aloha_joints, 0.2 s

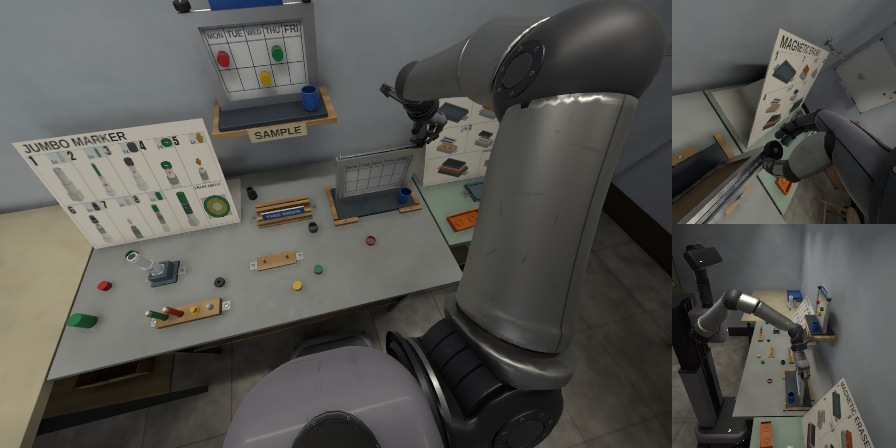R joints 141 14 -2 83 -57 -54 98, 563 -342 1008, 1 -1 -100, 25 -97 1, 30, tips 13 18 104, 20 60 105, 6 61 105, -8 36 47. Torso joints 752. Base. Head -12 59. Camera 118 -15 1410, 50 -10 -86, -20 -98 0
[2.460, 0.240, -0.029, 1.447, -0.995, -0.936, 1.715, 0.37, 0.013, 0.018, 0.104, 0.020, 0.060, 0.105, 0.006, 0.061, 0.105, -0.008, 0.036, 0.047, 0.752, 0.000, 0.000, 0.000, -0.206, 1.028]

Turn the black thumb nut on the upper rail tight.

[2.600, 0.429, -0.018, 1.634, -1.228, -0.611, 1.324, 0.36, 0.014, 0.019, 0.104, 0.020, 0.060, 0.105, 0.006, 0.061, 0.105, -0.008, 0.035, 0.048, 0.754, 0.000, 0.000, 0.000, -0.205, 1.028]
